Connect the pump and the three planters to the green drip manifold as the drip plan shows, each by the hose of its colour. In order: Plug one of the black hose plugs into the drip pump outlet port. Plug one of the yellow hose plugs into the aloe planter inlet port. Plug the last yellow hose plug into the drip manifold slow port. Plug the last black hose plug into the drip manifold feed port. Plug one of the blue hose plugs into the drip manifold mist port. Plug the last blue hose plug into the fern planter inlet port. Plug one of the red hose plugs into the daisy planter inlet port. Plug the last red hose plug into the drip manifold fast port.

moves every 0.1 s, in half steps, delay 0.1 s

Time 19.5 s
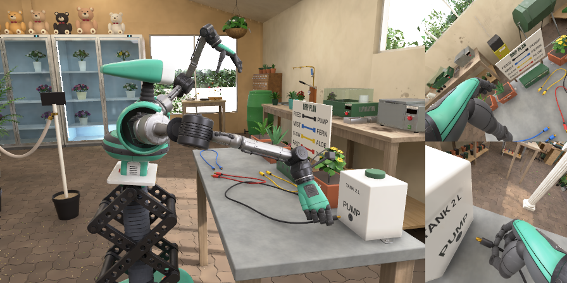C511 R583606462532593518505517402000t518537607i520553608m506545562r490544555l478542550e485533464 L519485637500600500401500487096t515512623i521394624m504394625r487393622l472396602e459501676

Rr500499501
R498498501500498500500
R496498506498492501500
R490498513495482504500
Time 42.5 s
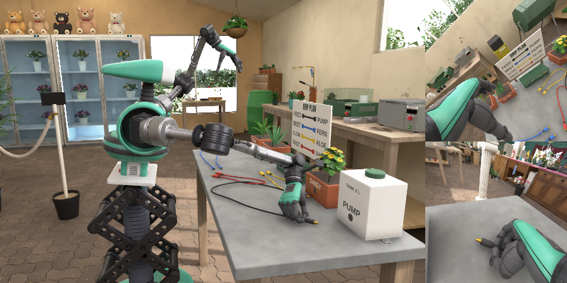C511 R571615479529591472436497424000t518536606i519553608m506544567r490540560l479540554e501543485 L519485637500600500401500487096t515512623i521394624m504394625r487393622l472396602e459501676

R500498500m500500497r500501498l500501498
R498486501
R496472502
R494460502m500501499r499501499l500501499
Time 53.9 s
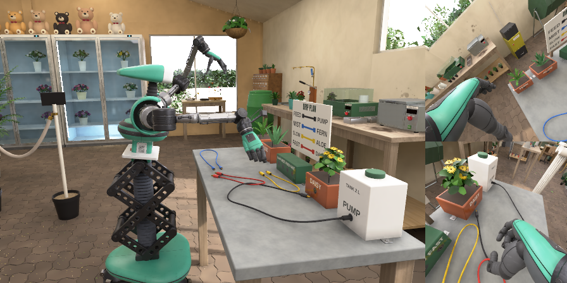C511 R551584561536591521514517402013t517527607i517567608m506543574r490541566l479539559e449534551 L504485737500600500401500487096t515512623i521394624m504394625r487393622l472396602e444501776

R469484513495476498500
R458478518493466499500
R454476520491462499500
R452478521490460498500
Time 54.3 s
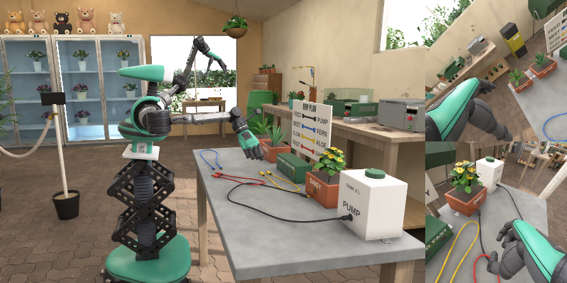C511 R544580565532592524535512407013t517527607i517567608m506543574r490541566l479539559e439538547 L504485737500600500401500487096t515512623i521394624m504394625r487393622l472396602e444501776

R453478522492460497500
R455478522494460496500
R455478522494460496500
R452478521494462496500
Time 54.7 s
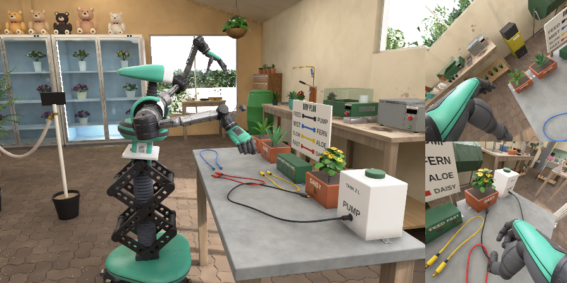C511 R535576569528592527557506418013t517527607i517567608m506543574r490541566l479539559e426543545 L504485737500600500401500487096t515512623i521394624m504394625r487393622l472396602e444501776

R452478521494462496500e444532500
R459480520494464496500
R466484517496470495500
R478492509497482499500
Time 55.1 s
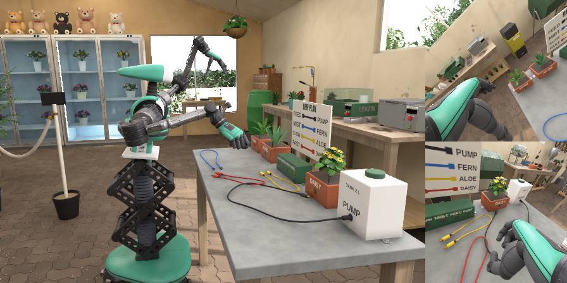C511 R525571574524593529578500437013t517527607i517567608m506543574r490541566l479539559e416548545 L504485737500600500401500487096t515512623i521394624m504394625r487393622l472396602e444501777

hold
hold
hold
hold
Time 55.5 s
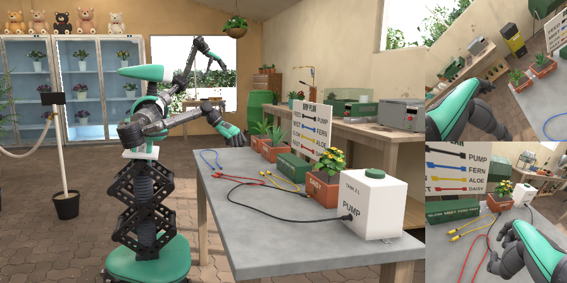C511 R524571575523593530580500440013t517527607i517567608m506543574r490541566l479539559e415549546 L504485737500600500401500487096t515512623i521394624m504394625r487393622l472396602e444501777

hold
R501500502
R501500506506500498500
R502500514512502497500
R502498525520504496500
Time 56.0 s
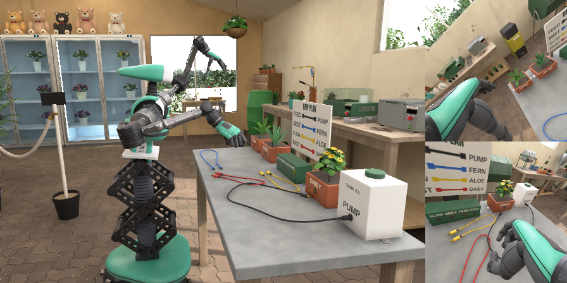C511 R524571576524591533579501439013t517527607i517567608m506543574r490541566l479539559e415549546 L504485737500600500401500487096t515512623i521394624m504394625r487393622l472396602e444501777

R503496538530506494500
R504494546540508492500e487496499
R503488553549510492500e487490499
R502484560558512493500e485492500
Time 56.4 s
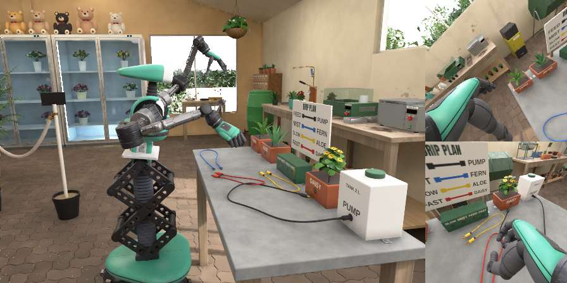C511 R526569588532575558575517437013t517527607i517567608m506543574r490541566l479539559e413548546 L504486737500600500401500487096t515512623i521394624m504394625r487393622l472396602e444501776

R500474565569514494500e478498501
R498466566579518497500e481494502
R499456564590522501500e478492501
R498446557598524506500e478494501
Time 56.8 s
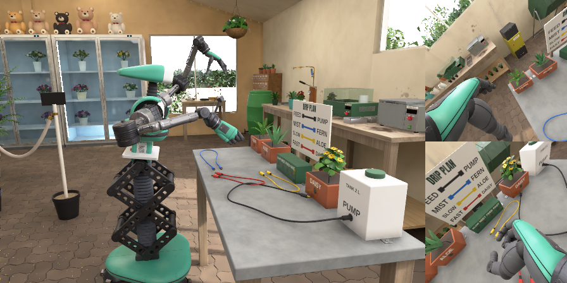C511 R526561601541539582568547444013t517527607i517567608m506543574r490541566l479539559e410547546 L504485737500600500401500487096t515512623i521394624m504394625r487393622l472396602e444501776

R500434546609528510500e480492500
R503426532618530517500e479488502 Le500500500
R507418512627532522500e479486502
R513416490634532528500e483486501
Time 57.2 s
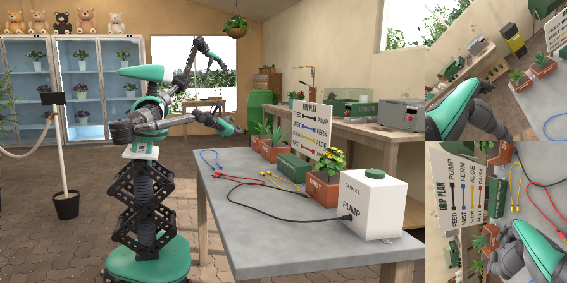C511 R527544607560475576552584487013t517527607i517566608m506543574r490541566l479539559e406544546 L504485737500600500401500487096t515512623i521394624m504394625r487393622l472396602e444501776

R517420469637530530500e490488502
R520428450638530532500
R523442436636528533500
R523456427636526533500
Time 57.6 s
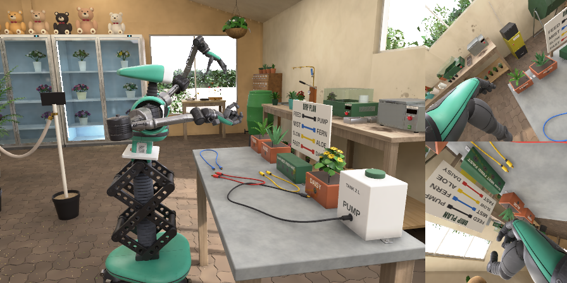C511 R533527593583445507537565567013t517527607i517566608m506543574r490541566l479539559e404541546 L504485737500600500401500487096t515512623i521394624m504394625r487393622l472396602e444501776

R523472423636524533500
R522488419633524532500
R516504421633526530500
R512520427630528529500
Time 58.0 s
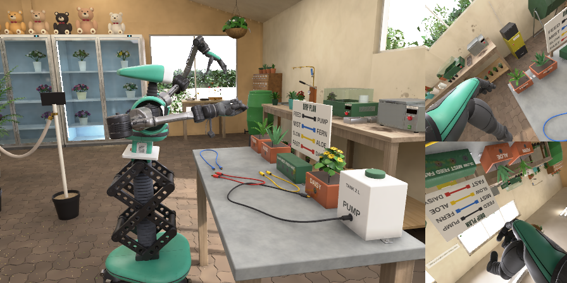C511 R537528574588487454546493589013t517527607i517566608m506543574r490541566l479539559e404539546 L504485737500600500401500487096t515512623i521394624m504394625r487393622l472396602e444501776

R505534437627528528500
R501542445625528527500e502490499
R494550457619530525500e500484500
R490556467613534525500
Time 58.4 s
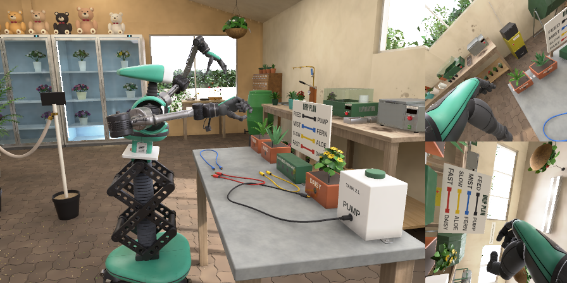C511 R536540563573548452568441544013t517527607i517566608m506543574r490541566l479539559e405537546 L504485737500600500401500487096t515512623i521394624m504394625r487393622l472396602e444501777

R486560478607536526500
R485558489598534525500
R481558502589534525500e510494498
R481558511581532526500e510488498
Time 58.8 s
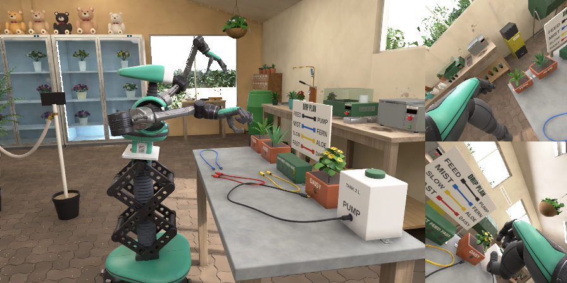C511 R533552562555581478581443490013t517527607i517566608m506543574r490541566l479539559e406537546 L504485737500600500401500487096t515512623i521394624m504394625r487393622l472396602e444501776

R481556517570530526500
R483554520560526529500
R484546524551522528500
R485542526543518525500
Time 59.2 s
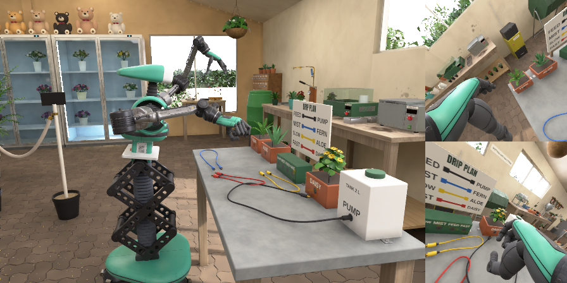C511 R528564568536593510584472453013t517527607i517566608m506543574r490541566l479539559e409535546 L504485737500600500401500487096t515512623i521394624m504394625r487393622l472396602e444501777

R487534525535516522500
R488528523528514520500
R490520517522510517500
R492514512515506511500
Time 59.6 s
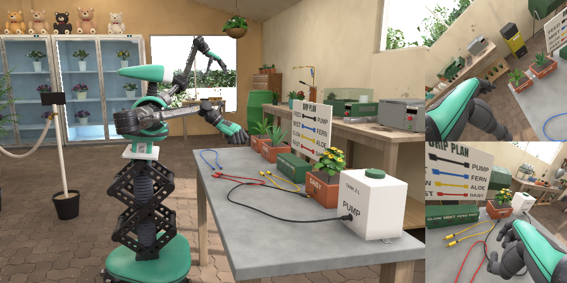C511 R525570573525593527580496441013t517527607i517566608m506543574r490541566l479539559e412535545 L504485737500600500401500487096t515512623i521394624m504394625r487393622l472396602e444501777

R495506509507504506500
R497502503503502503500
hold
hold
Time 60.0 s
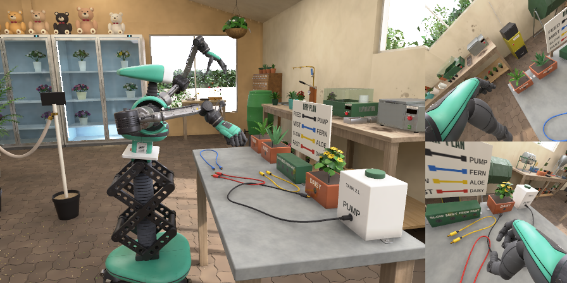C511 R524571574523593530579500439013t517527607i517566608m506543574r490541566l479539559e413535545 L504485737500600500401500487096t515512623i521394624m504394625r487393622l472396602e444501777

hold
R511512506499488498500t500501499i500499499
R524524511501476497500t500504498i501496498m500500499r500500499l500500499
R532536514501468497500t500502500i500498500m500500501r499500500l501500500
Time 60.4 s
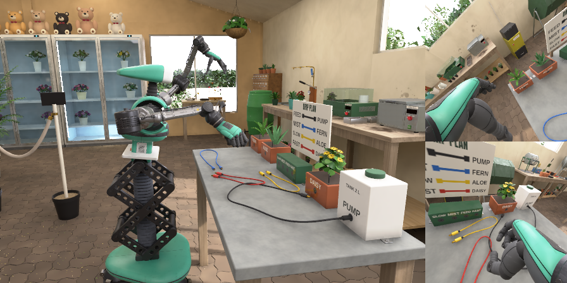C511 R527574576520592533586500448010t517529606i518564607m506543574r490541566l478539559e414535545 L504485737500600500401500487096t515512623i521394624m504394625r487393622l472396602e444501777

R534540518503466497500t500502500i500498500m499500500
R537540519503464497500t501506498i501494498m500500497r500500497l500500498
R537540519503464497500t500500499i500499500m500501500r501500500l500500501
R537540519504464498500t500498501i500502501m500500501r500500501l500500501
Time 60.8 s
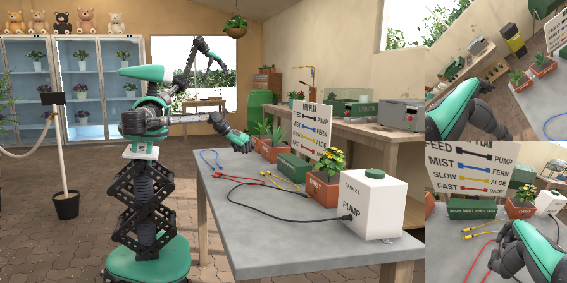C511 R534583580512591539596499472006t518532605i518562607m506544573r490540565l479539559e421536545 L504485737500600500401500487096t515512623i521394624m504394625r487393622l472396602e444501777

R537540519506466498500m500500502
R538540518505466496500t500499501
R538540518505464496500
R538540518504464498500
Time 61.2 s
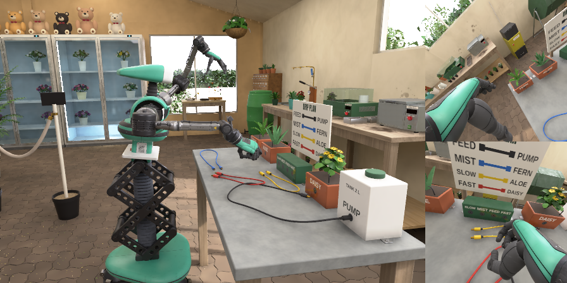C511 R542591585503589545600498498009t518530606i518564607m506543574r490540566l479539560e432539546 L504485737500600500401500487096t515512623i521394624m504394625r487393622l472396602e444501777

R539538520504466498500
R537538521504466498500
R537538521504464498500
R540538522504464498500
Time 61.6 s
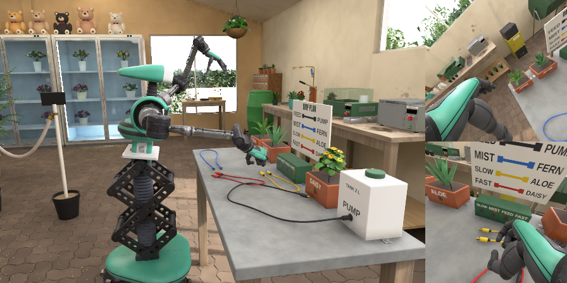C511 R548598588493588547598497520009t518530606i518564607m506543574r490540566l479539560e446542550 L504485737500600500401500487096t515512623i521394624m504394625r487393622l472396602e444501777

R540536522504466498500
R533532521502476499500
R527526517502486499500
R515514509
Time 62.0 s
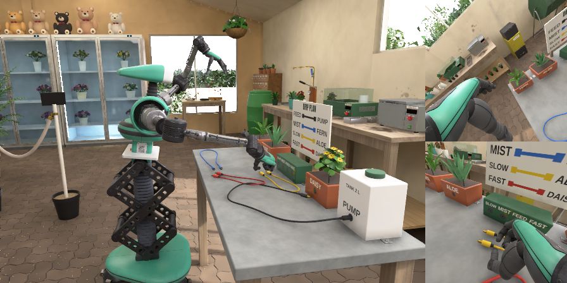C511 R556605593484587547593496538009t518530606i518564607m506543574r490540566l479539560e459547557 L504485737500600500401500487096t515512623i521394624m504394625r487393622l472396602e444501777

R503504503500498500500
hold
hold
R502512506500498500500
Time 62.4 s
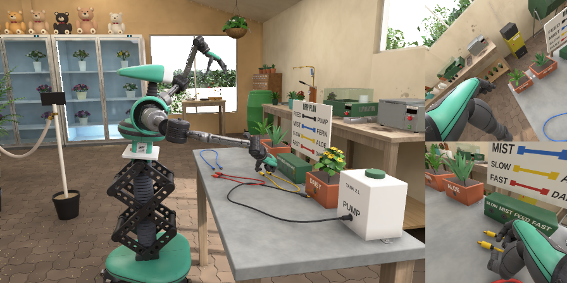C511 R556605593484587547592496539009t518530606i518564607m506543574r490540566l479539560e461548557 L504485737500600500401500487096t515512623i521394624m504394625r487393622l472396602e444501777

R505526511500494500500
R506532513500492500500
R504528509500494500500
R502524506500496500500
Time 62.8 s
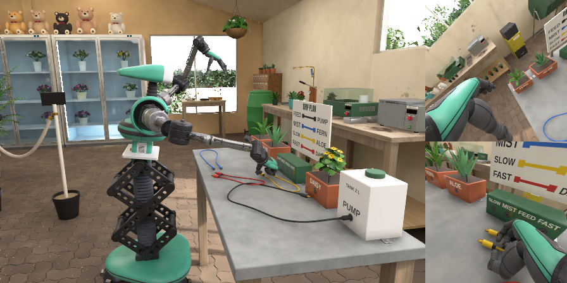C511 R557611595481586547590496543009t518530606i518564607m506543574r490540566l479539560e464551560 L504485737500600500401500487096t515512623i521394624m504394625r487393622l472396602e444501777

R501520502e509502507
R500518500
R500512500
R500508500
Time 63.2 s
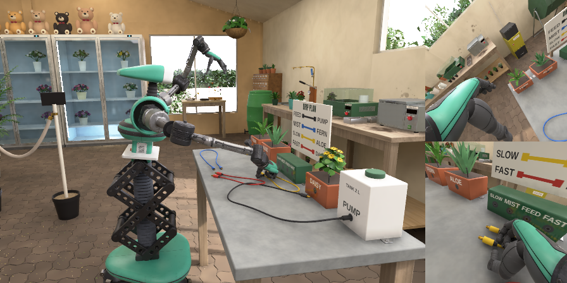C511 R557614595481586547590496544009t518530606i518564607m506543574r490540566l479539560e465551561 L504485737500600500401500487096t515512623i521394624m504394625r487393622l472396602e444501776

hold
hold
hold
Rt499502500i500498500
Rt499505500i500495500
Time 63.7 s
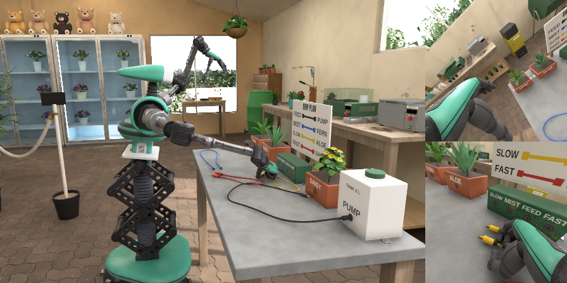C511 R557615595481587547590496543008t518530606i518564608m506543574r490540566l479539560e465551562 L504485737500600500401500487096t515512623i521394624m504394625r487393622l472396602e444501776

hold
Ri500495500
Ri501495500
Rt500501501i501495500
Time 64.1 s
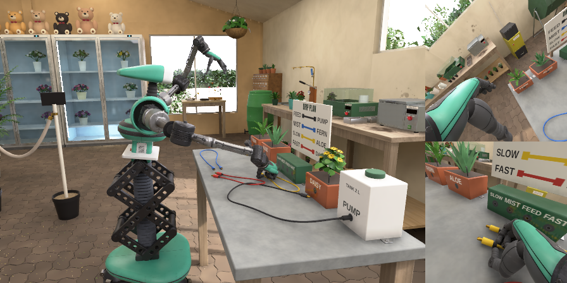C511 R557615595481587547590496544001t518535606i518558608m506543574r490540566l479539560e465551562 L504485737500600500401500487096t515512623i521394624m504394625r487393622l472396602e444501776

Rt500502501i501495500
Rt499503501i500495500
Rt500503499i501496498
Rt501512493i503488492m500500498r500500497l500500498
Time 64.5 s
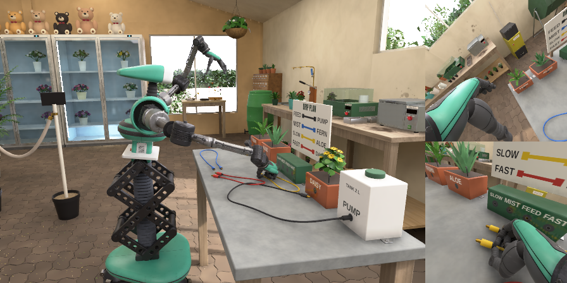C511 R557614595481587547590496543000t518536607i519554609m506543574r490540566l479539560e465551562 L504485737500600500401500487096t515512623i521394624m504394625r487393622l472396602e444501776

Rt502520487i504481485m500500497l501500497
Rt502522485i505479484m500500497r500500497
Rm500500497r500500497l501501497
Rm500500497r500500497
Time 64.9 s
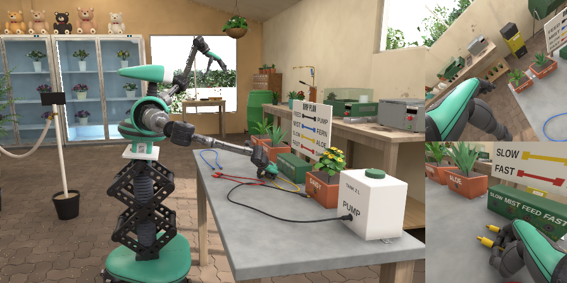C511 R557615595481587546590496543000t518537606i519553608m506543570r490540562l479540556e465551562 L504485737500600500401500487096t515512623i521394624m504394625r487393622l472396602e444501776

R500498500t503522485m500500497r500500497l500500498
R499488498m500500497r500501497l500500498
R501474497t503521486i505480485m500500497l500500498
R502458495t502517490i504483489m500500497r500501497l500501498
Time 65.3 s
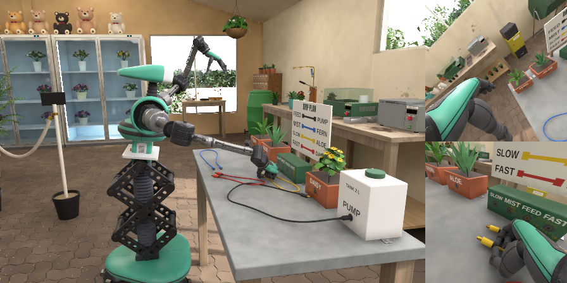C511 R557612595481587546590496543000t518537606i519553608m507544566r490541559l479540553e465551561 L504485737500600500401500487096t515512623i521394624m504394625r487393622l472396602e444501776

R502456495t501513493i503487492m500500497l500501498
R501468497t501511494i503488493m500500497r500501498l500501498
R501488497m500501498
Rr500501499l500501499
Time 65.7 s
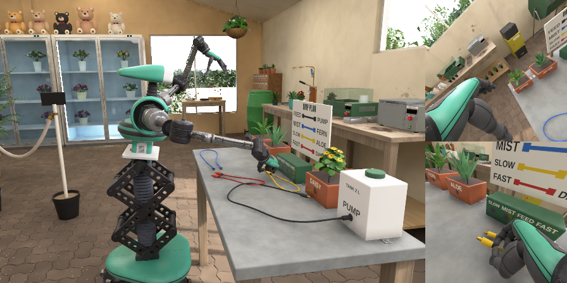C511 R557606594481587546590496543000t518536607i519553609m507544563r490542556l478541551e464549560 L504485737500600500401500487096t515512623i521394624m504394625r487393622l472396602e444501776

R500500500
hold
R499498503
R495488513496510502500
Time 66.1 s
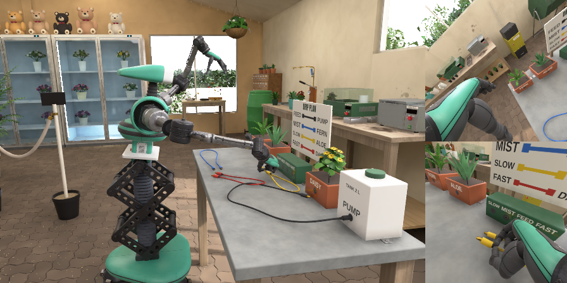C511 R558606594481587546590496543000t518536607i519553609m507545562r490542556l478542551e464549560 L504485737500600500401500487096t515512623i521394624m504394625r487393622l472396602e444501776

R490480528495522504500
R485476541494532507500
R483478551494536507500t501515492i503486491r499501500
R482482555494536507500t502517490i504485489
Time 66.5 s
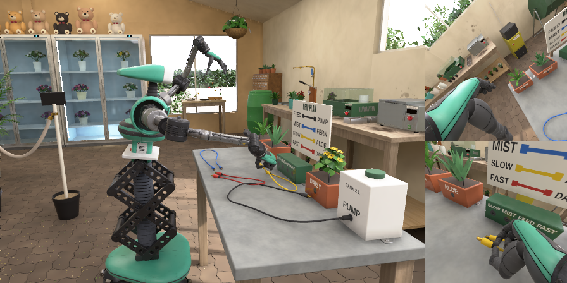C511 R555603602487588546597502524000t518536607i519553609m507545562r490543556l478542551e458544555 L504485737500600500401500487096t515512623i521394624m504394625r487393622l472396602e444501776

R481488556495536509500t502519488i504483487
R481490556498536510500t502521486i504481485
R481492556498536510500t503523484i505479483e503482501
R483494557498536510500i505478482
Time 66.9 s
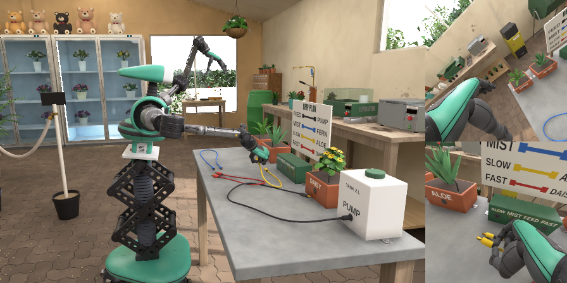C511 R552601612492589545600508502000t518537607i519553609m507545562r490543556l478542551e455541554 L504485737500600500401500487096t515512623i521394624m504394625r487393622l472396602e444501776

R483494557498538510500t503523484
R481500556498538512500
R482498555498538512500
R482498555498538512500
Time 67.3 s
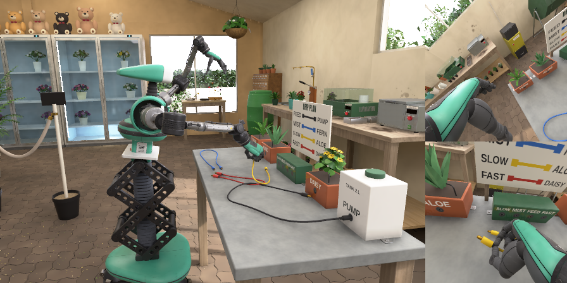C511 R548601624499590544595515472000t518537607i519553609m507545562r490543556l478542551e459539556 L504485737500600500401500487096t515512623i521394624m504394625r487393622l472396602e444501777

R482498555500538511500
R482500555501538513500
R482500555503538512500e544494536
R481500558503536512500t503522485i505480484m500501500e545490539
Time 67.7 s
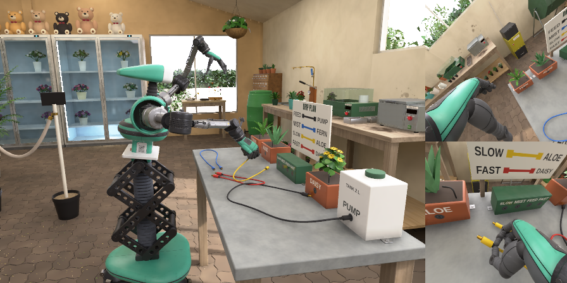C511 R545600636504590544582522448000t518537607i519553609m507545562r490543556l478542551e468539562 L504485737500600500401500487096t515512623i521394624m504394625r487393622l472396602e444501777

R481500556503536512500t502521486i504481485
R482500555503538512500t502517490i504484489m500501499r500501499
R482500555505538511500t501512493i503488492l500500499
R485500556505536511500
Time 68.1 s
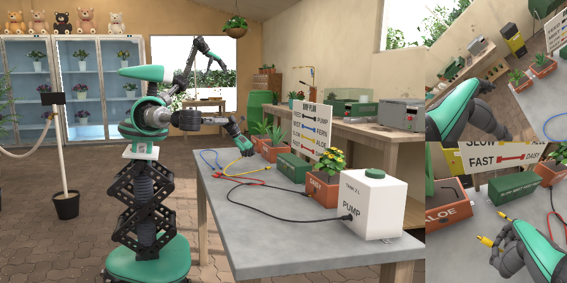C511 R542600646508590544566528430000t518537607i519553609m507546562r490544555l478542550e477538571 L504485737500600500401500487096t515512623i521394624m504394625r487393622l472396602e444501776

R488502558507536510500t501513492i503487491m500500501l501500500
R492504558507538510500t501512493i503488492r500499500
R498506555507538510500t501514492i503487491e536502563
R508510553507536510500t501512493i503488492l500500501e532502565
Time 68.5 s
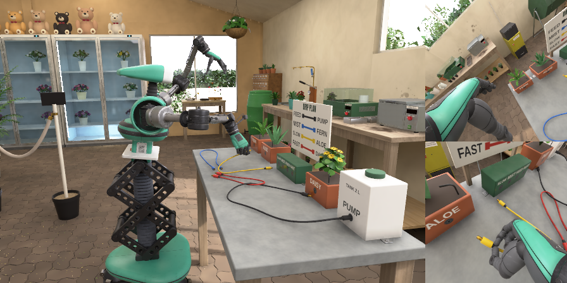C511 R540601657514589544543535417000t518537607i519553609m507546562r490543555l478542550e485539584 L504485737500600500401500487096t515512623i521394624m504394625r487393622l472396602e444501777

R517512549508536509500e529506564
R531518541508532508500t501514492i503487491
R542518532507528506500t501516491i503485490m500499500
R544516520t502518489i504483488
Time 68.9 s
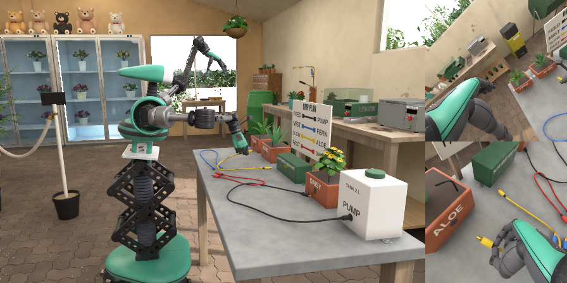C511 R545604667520587544520541411000t518537607i519553609m507546562r490543555l478542551e490542596 L504486737500600500401500487096t515512623i521394624m504394625r487393622l472396602e444501776

R534514509502506499500t502520487i504482486
R520506502t503522485i505480484
Rt502518488i504483487
Rt501514492i503487491m500501499r500501499l500500499
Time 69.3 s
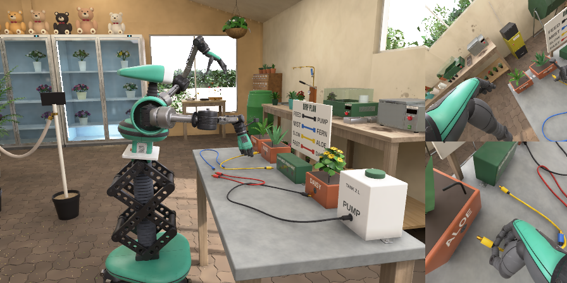C511 R551606669522587544515542410000t518537607i519553609m507545562r490543555l478542551e491543600 L504485737500600500401500487096t515512623i521394624m504394625r487393622l472396602e444501776

R499500498t501512493i503488492r500501500
Rl501500500
Rm500500501
hold
